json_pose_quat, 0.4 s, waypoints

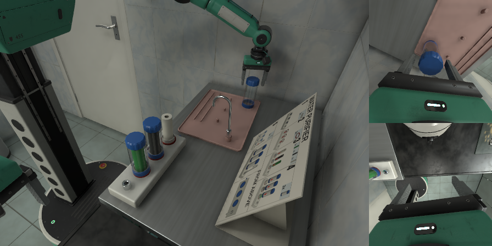R 465 -432 1065, 0 0 -100, 0 -100 0, 110. L 743 476 933, 0 0 -100, -96 -26 0, 80. Base. Camera 798 -483 1429, -30 72 -63, 93 38 -1
{"right": {"position": [0.465, -0.432, 1.065], "rotation": [0.001, -1.000, 0.000, 0.001], "gripper": 0.110}, "left": {"position": [0.743, 0.476, 0.933], "rotation": [0.002, 0.794, -0.607, 0.001], "gripper": 0.080}, "base": [0.000, 0.000, 0.000]}

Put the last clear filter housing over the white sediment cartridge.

{"left": {"rotation": [0.001, 0.794, -0.607, 0.001], "gripper": 0.048}}
